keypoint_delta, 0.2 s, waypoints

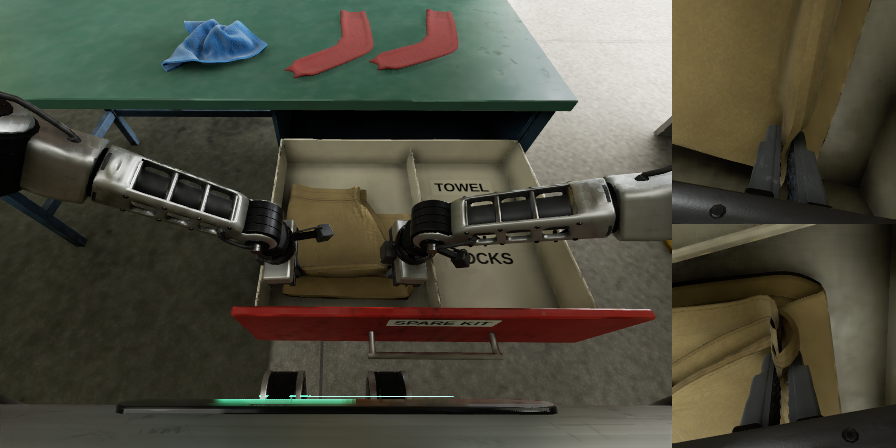R 116 571 251, -12 99 9, -1 9 -100, 8. L -86 571 251, 12 99 9, 0 9 -100, 7. Base. Head 0 57. Camera 642, 0 84 54, 100 0 0

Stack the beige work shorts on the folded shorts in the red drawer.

R500501500500501492500499501 L500501500500499501500501492 B500500500 E501500
